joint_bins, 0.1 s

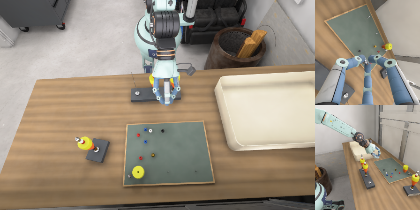R joints -1 6 111 -10 13 72, 565 6 184, 64 -2 -77, 35 -88 32, 10, tips 0 -15 147, 10 5 146, -12 8 147. Torso joints 206. Base. Camera 842 -24 689, -46 -1 -89, 5 100 -4

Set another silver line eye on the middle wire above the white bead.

130 115 139 130 130 126 14 128 128 128 128 128 128 128 128 128 128 128 128 128
